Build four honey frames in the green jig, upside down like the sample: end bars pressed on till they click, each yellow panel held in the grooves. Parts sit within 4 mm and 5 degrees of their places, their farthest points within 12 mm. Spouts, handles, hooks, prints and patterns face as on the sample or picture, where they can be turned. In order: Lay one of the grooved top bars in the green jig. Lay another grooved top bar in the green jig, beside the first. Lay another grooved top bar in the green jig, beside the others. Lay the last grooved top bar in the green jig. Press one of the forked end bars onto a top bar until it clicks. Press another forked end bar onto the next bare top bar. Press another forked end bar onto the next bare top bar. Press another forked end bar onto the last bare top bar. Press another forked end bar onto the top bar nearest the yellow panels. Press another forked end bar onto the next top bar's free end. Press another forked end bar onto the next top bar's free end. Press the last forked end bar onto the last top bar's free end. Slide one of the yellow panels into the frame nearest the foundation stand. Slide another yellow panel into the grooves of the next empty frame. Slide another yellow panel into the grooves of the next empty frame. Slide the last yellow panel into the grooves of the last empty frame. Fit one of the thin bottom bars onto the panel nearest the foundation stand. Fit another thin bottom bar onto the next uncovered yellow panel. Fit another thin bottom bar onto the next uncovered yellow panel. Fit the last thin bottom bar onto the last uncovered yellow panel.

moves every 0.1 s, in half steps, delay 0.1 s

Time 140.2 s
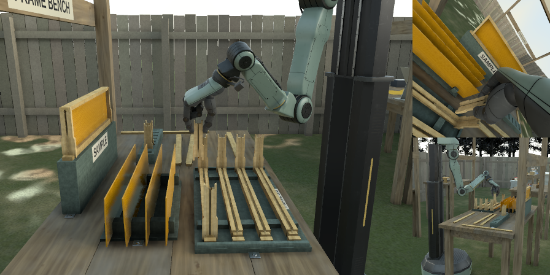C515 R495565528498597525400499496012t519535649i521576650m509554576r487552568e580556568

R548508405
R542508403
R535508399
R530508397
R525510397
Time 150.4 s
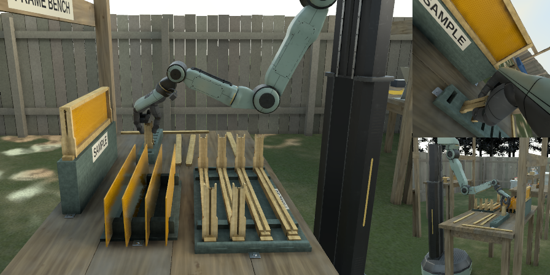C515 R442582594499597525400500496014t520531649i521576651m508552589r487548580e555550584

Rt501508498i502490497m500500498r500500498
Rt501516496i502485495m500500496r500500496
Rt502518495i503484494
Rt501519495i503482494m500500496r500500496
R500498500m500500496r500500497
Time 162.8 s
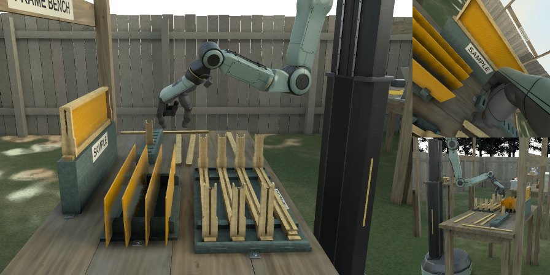C515 R471566552500597524400501496030t519522648i520590650m508553589r487548580e578532575

R450506596
R450506594
R449506593
R449506593
R449508593
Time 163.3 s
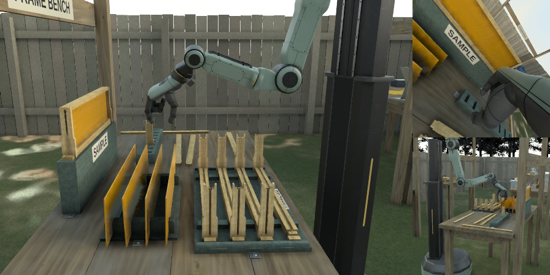C515 R457568579499597524400500495030t519522648i520590650m508553589r487548580e571530580

R449508593
R454506587
R460504574
R471502553
R484502530
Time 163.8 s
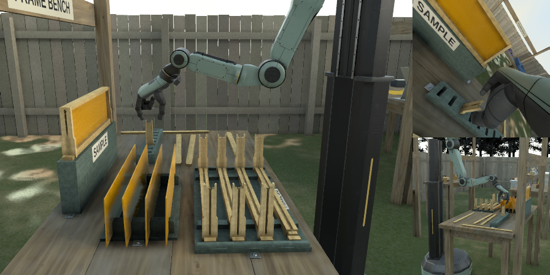C515 R444570603499597524400500496030t519522648i520590650m508553589r487548580e559526587

R492500512
hold
R501500498
hold
hold
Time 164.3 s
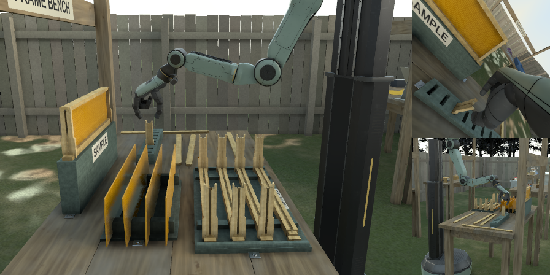C515 R441570607499597525400500496030t519522648i520590650m508553589r487548580e557525588

hold
R500508500t501504500i500496500
R500518500t501505500i500495500
R500528500t500505500i500495500
R501534498t500504500i500495500
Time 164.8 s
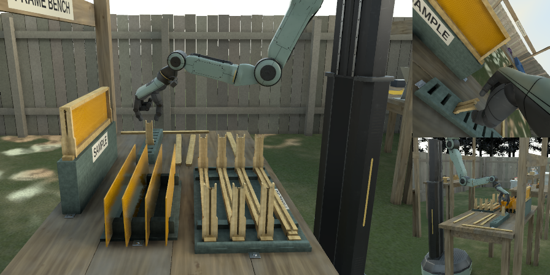C515 R441573607499597525400500496025t520526648i520587650m508552589r487548580e557525588

R501536498i500495500
R500532500t500503500i500495500
R502524501t500503500i501494500
R502514501t500503500i501494500
R500506500t500503500i501494500
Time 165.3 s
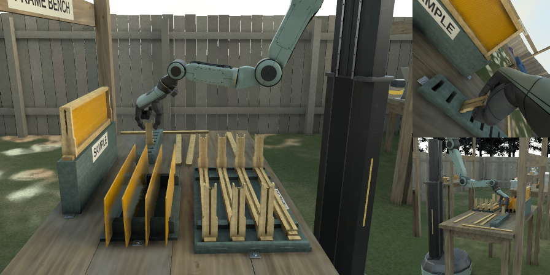C515 R442581607499597525400500496016t520531648i521579650m508552589r487548580e558525588

Rt499504500i500495500
Rt499500500i500498499
Rt501506499i501492498m500500499r500500499
Rt502513497i502486496m500500496r500500496
Rt502518495i502483495
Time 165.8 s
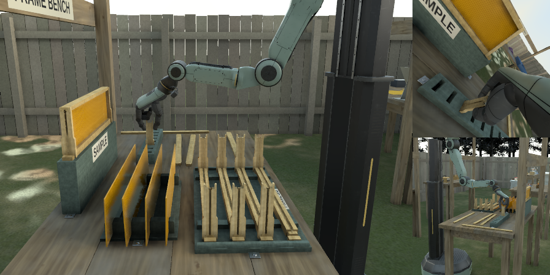C515 R441582607499597525400500496013t519532649i521575650m508553589r487548579e558526588

Rm500500496r500500496
Rt502519495i503483494m500500496r500500497
R500498500m500500496r500500497
R500488500m500500496r500501497
R500474500
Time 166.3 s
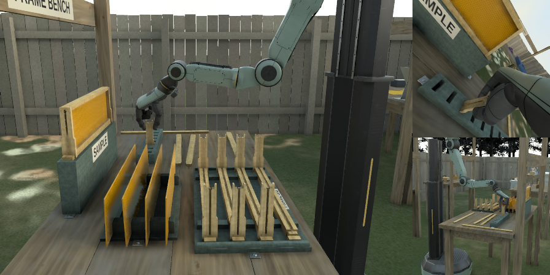C515 R442581607499597525400500496012t520533648i521574650m508553582r487548573e558526588

R501456498m500500496r500501497
R503446497
R512456483m500501497r500501497
R522476466
R535490443
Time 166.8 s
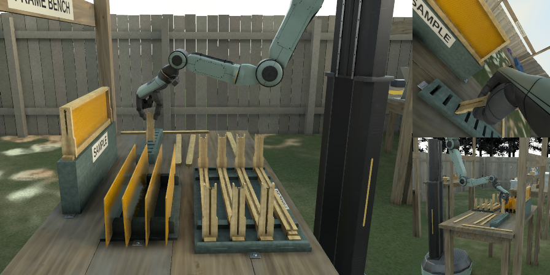C515 R443570605498597525400499496012t520533648i521574650m508554577r487550569e558526588

R546496424m500500499r500502499
R554500415
R556500411
R555500413
R555500413
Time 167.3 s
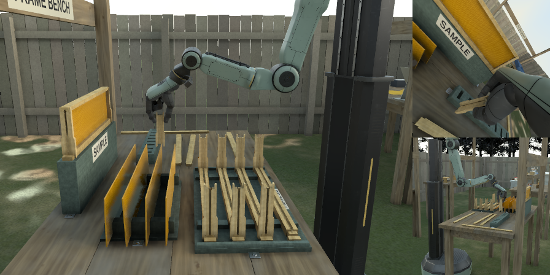C515 R457569583498597525400499496012t520533648i521574650m508554576r487552567e571530582

R556500411
R556500411
R556500411
R556502411
R556500411
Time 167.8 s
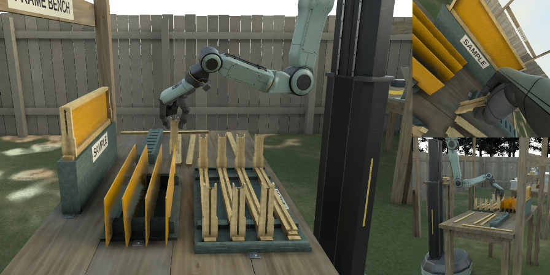C515 R474569555498597525400499496012t520533648i521574650m508554576r487552567e583533578

R556500411
R554500410
R554500410
R556500411
R556500411
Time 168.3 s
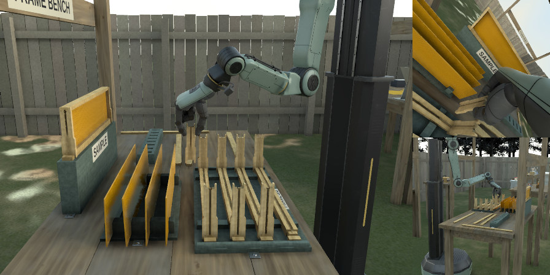C515 R488569533498597525400499496012t520533648i521574650m508554576r487552567e586533575

R554500410
R554500410
R556500411
R555500413
R556500411
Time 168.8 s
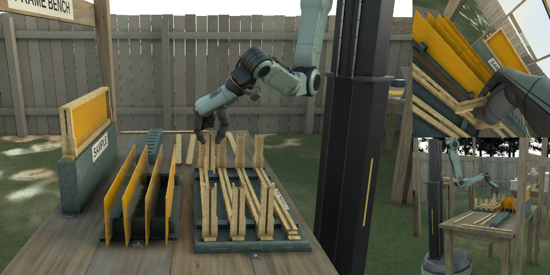C515 R506569506498597525400499496012t520533648i521574650m508554576r487552567e585531566

R556498411
R556500411
R554500410
R556498411
R556498411
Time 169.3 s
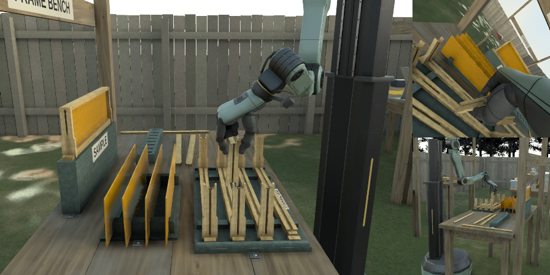C515 R520569483498597525400499496012t520533648i521574650m508554576r487552567e584529554

R555500413
R555500413
R555498413
R556498411
R556498411
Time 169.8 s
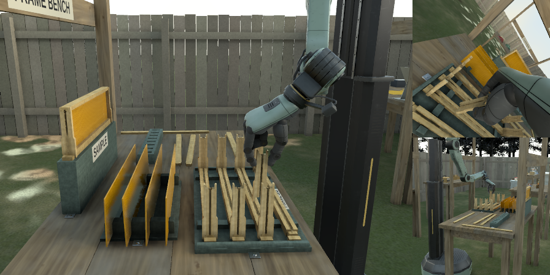C515 R537569456498597525400499496012t520533648i521574650m508554576r487552567e586519531

R555500413
R548506423
R540514437t503519495i502484495
R525522461
R509522484
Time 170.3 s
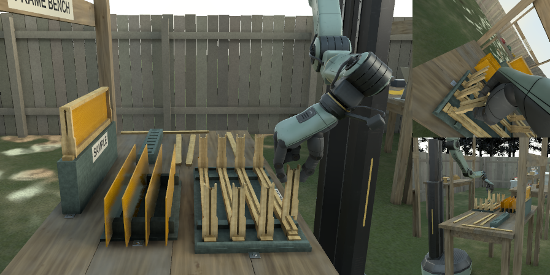C515 R549572437498597525400499496012t520533648i521574650m508554576r487552567e590505513

R503514499
hold
hold
hold
hold
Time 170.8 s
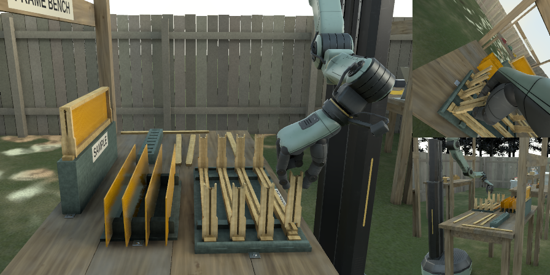C515 R549574437498597525400500496012t520533648i521574650m508554576r487552567e590505513

hold
hold
R502506496
R503512495501500498500
R503514495
R501516498
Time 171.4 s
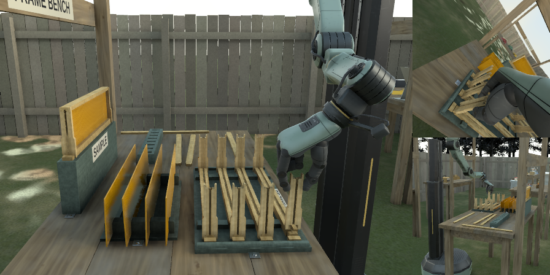C515 R550575436499597525400500496012t520533648i521574650m508554576r487552567e590504511

R499516502
R499514502498500499500
hold
R500502500
hold
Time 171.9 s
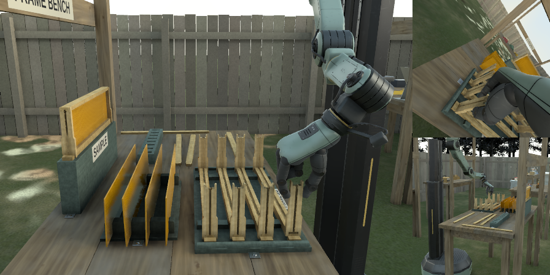C515 R550579436500597525400501496012t520533648i521574650m508554576r487552567e590503511

hold
R500508500t503523493i504478492m500500501
R499516502t505538485i507465484r500499501
R500520500t506547478i509456476
R501526503i509455476
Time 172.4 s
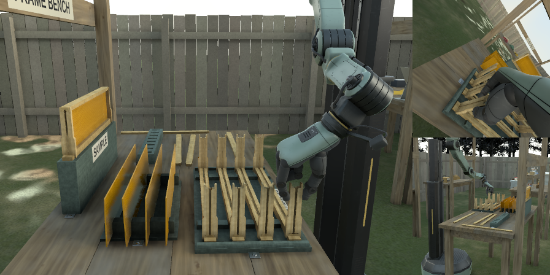C515 R549580435499597524400500496011t519534648i521574650m508554576r487551568e589502510

R502534505t507546478i510455475
R501534503i509454475r500501499
R501532503t507546478
hold
hold
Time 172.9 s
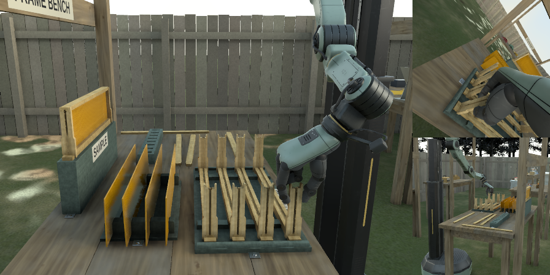C515 R550582436499597524400500496011t518535648i521574650m508554575r487552567e589500508

R501516503t503525492i504475491m500500501
R501504503t501500500i500500501
R499502502503500499500t500499500i500501500
hold
Rt500500499i500500499
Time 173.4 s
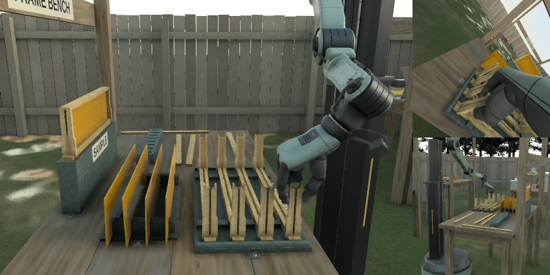C515 R549582435499597525400500496014t518532648i521577651m508554576r487552567e589502509

hold
Rt501496500i500503500
R500496500i500504500m500500499
R500486500
R500470500t500501500m500499504r500498504
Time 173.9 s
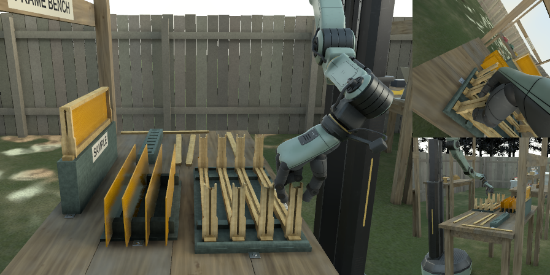C515 R550581436500597525400501496020t519529648i521580650m508554576r487552567e589502509

R501454503m500499507r500498506
R499446502m500500507r500499506
R500446500t500501501i499500500m500501505r500499507
R500458500m500501504r500499506
R500474500r500499505
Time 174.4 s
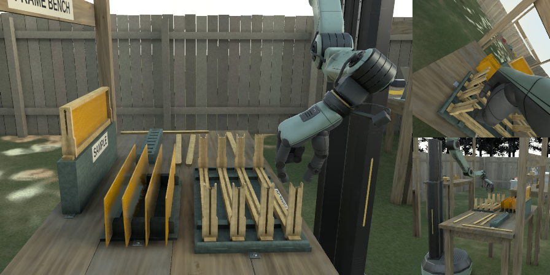C515 R550568436500597524400501496019t519530649i520581650m508554584r487549576e590505512

R500488500m500500503r500499502
hold
hold
Rm499499503
Rt500498500i500504501m499499505
Rt500486502i500517502m499499520
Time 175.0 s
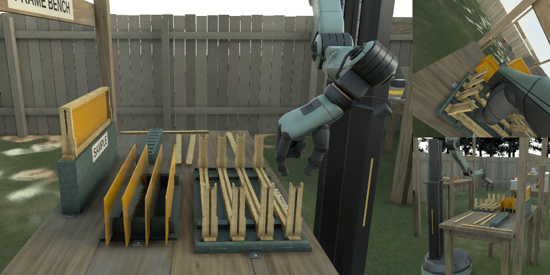C515 R550566436500597525400501496018t519530649i520582650m508553589r487548579e590505512

Rt500470501i503530501m498519545
Rt501464499i507534499m499556554
Rt501471496i508524497m501569536
Rt500485497i508513497m502545512
Ri504505499m502523501
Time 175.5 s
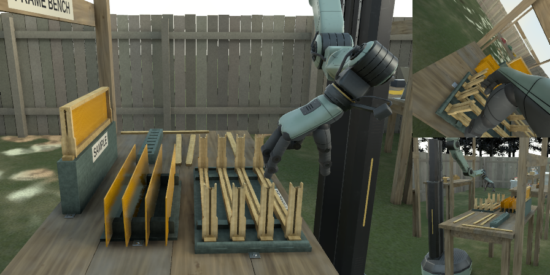C515 R550566436500597525400501496108t520490648i528622650m507613650r487548579e590505512

hold
Rt500503501i500499501m501500500
R494500504t500508501i500493501m500493499
R483500508t500511501i500490501m500490500
R465498515497500501500t500511500i500489500m500490500
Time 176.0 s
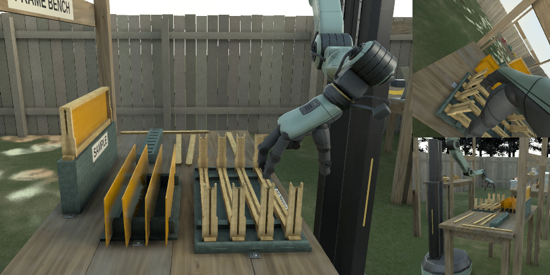C515 R548566436500597525400501496103t519495649i530618650m508617650r487548579e589505513

R444498525495500502500t500510500i500490500m500489500
R427500535495500502500t500510500i500490500m500489500
R414498540495500502500t500510500i500490500m500489500
R408496542494500504500t500511500i500490500m500490500
R408498542494500504500t500510500i500490500m500490500
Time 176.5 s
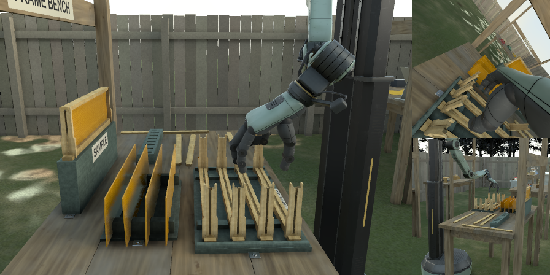C515 R530565444498598520400499496073t519510649i530602650m508602650r487548579e583511521

R409498540492500503500t500510500i500490500m500489500
R409498540492500503500t500509500i500489500m500489500
R408498542494500504500t500509500i500489500m500489500
R407496541494500504500t500509500i500489500m500489500
R408496542494500504500t500510500i500489500m500489500
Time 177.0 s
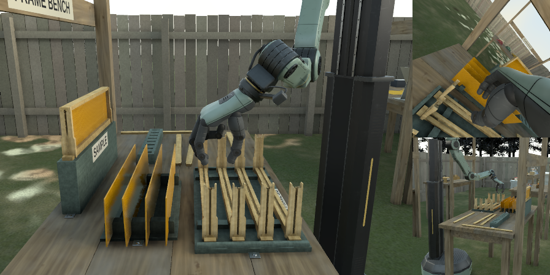C515 R501565456496599513400496496038t519526649i530584650m508582650r487548579e572516531

R408498542494500504500t500511500i500489500m500493500
R408498542494500504500t500511500i500493500m500495500
R408498542494500504500t500501499i500498499
R408498542493500506500t501512496i499492497m500491497r500500498
R408498542493500506500t500502500i500498500m500498500r500500501
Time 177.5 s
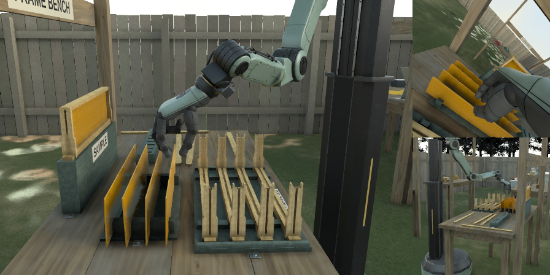C515 R475564468493599507400493496014t519539648i530572649m508572649r487548579e562516537

R409496540494500504500t501505499i500498500m500498499r499500500
R409496540494500504500t502516495i499493498m499492497r500501498
R412500539494498504500t500498501i501501501m500501501r500500501
R414508538494500504500t500500501i501500500m500500501r500500501
R431524530494500504500t499490503i501505501m500506502
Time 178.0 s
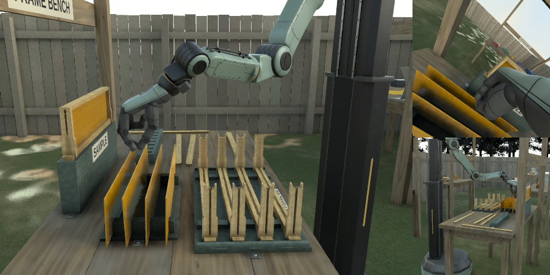C515 R453564478491600502401491496002t520547647i530568649m508568649r487548579e553513540

R455544521495500502500
R475546511497500503500
R492536503
R501522498
hold
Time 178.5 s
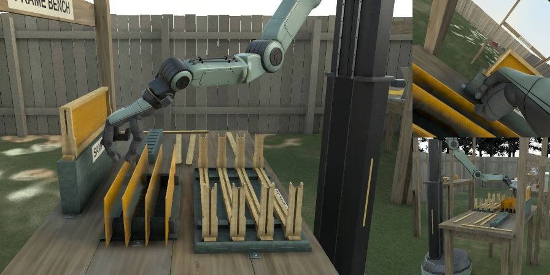C515 R443574482489599500401489496012t520541648i531572650m508572650r486549579e546509542

hold
hold
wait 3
R500508500
R500516500
R500524500
